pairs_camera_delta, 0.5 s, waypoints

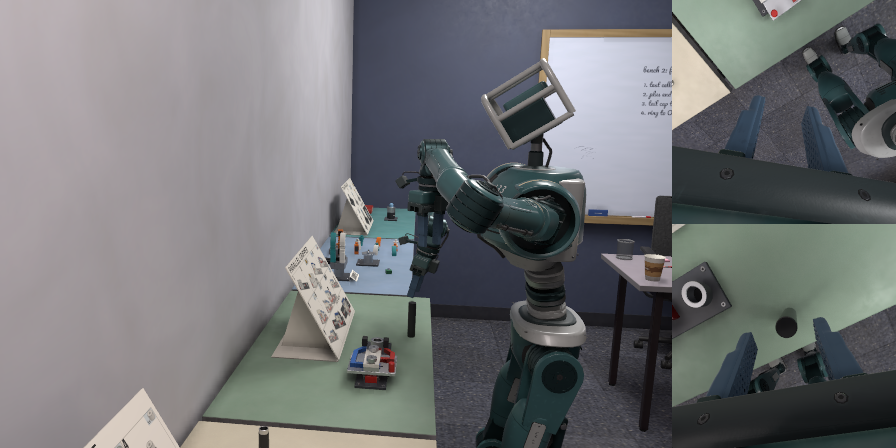R 238 203 1876, -26 92 28, 38 -17 91, 54. L 223 39 1465, -1 98 19, 80 -10 60, 36. Base. Camera 703, 1 -98 -19

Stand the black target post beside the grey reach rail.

R: position x=-6 y=+62 z=+15 rotation rx=-0.2 ry=+0.3 rz=+0.0 | L: position x=+0 y=+0 z=+0 | base forward=+0 left=+0 turn_left=+0.0
